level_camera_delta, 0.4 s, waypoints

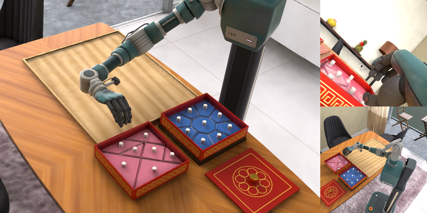R -27 1065 1157, 41 61 -68, 48 -78 -41, 32, tips 15 24 124, 21 70 125, 4 70 125, -12 71 122, -28 73 109. Base. Camera 1909, 6 65 76, 100 -9 0

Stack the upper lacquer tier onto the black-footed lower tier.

R506571493500501500501t500500500i500501500m499500500r500500500l500500500 B500500500
